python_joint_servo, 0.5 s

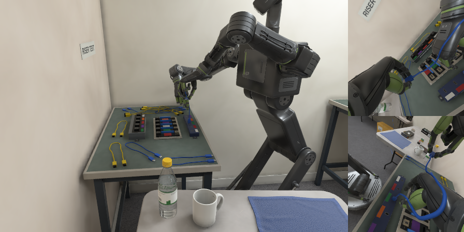R joints 15 60 -16 114 96 -82 -41, 341 -252 128, -18 6 -98, 26 97 1, 15, tips 15 25 125, 15 68 126, 7 44 74, -10 40 66, -21 39 60. L joints 117 -3 -112 111 -119 67 -82, 405 -115 229, 14 8 -99, -90 42 -10, 12, tips 14 -32 124, 23 -59 125, 6 -59 125, -10 -43 56, -22 -42 51. Torso joints 458. Base. Camera 862 927 553, -33 -88 -35, -94 35 -1
right.servo_j([0.267, 1.043, -0.279, 1.989, 1.684, -1.434, -0.707])
right.gripper.move(0.015)
right.move_thumb(0.015, 0.025, 0.125)
right.move_index(0.015, 0.068, 0.126)
right.move_middle(0.007, 0.044, 0.074)
right.move_ring(-0.010, 0.040, 0.066)
right.move_little(-0.021, 0.039, 0.060)
left.servo_j([2.037, -0.044, -1.954, 1.935, -2.069, 1.169, -1.426])
left.gripper.move(0.012)
left.move_thumb(0.014, -0.032, 0.124)
left.move_index(0.023, -0.059, 0.125)
left.move_middle(0.006, -0.059, 0.125)
left.move_ring(-0.010, -0.043, 0.056)
left.move_little(-0.022, -0.042, 0.051)
torso.move(0.458)
base.move(0.000, 0.000, 0.000)

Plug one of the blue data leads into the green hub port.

right.servo_j([0.395, 1.121, -0.147, 1.974, 1.880, -1.585, -0.652])
right.gripper.move(0.016)
right.move_thumb(0.015, 0.026, 0.125)
right.move_ring(-0.010, 0.040, 0.065)
right.move_little(-0.022, 0.039, 0.059)
left.servo_j([2.029, -0.030, -1.928, 1.960, -2.073, 1.189, -1.413])
left.gripper.move(0.000)
left.move_thumb(0.016, -0.045, 0.120)
left.move_index(0.023, -0.053, 0.123)
left.move_middle(0.006, -0.054, 0.122)
left.move_ring(-0.011, -0.043, 0.056)
left.move_little(-0.021, -0.042, 0.051)
